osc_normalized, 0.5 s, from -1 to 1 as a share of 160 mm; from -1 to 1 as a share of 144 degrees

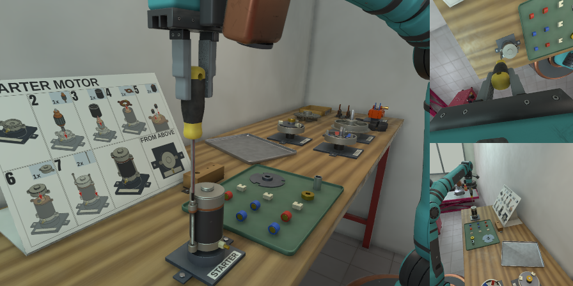R 557 458 291, 0 0 -100, -38 -93 0, 30. Camera 387 825 339, 34 -90 -29, -93 -36 3

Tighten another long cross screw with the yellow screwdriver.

[0.014, 0.007, -0.001, -0.001, 0.000, -0.389, 0.59]
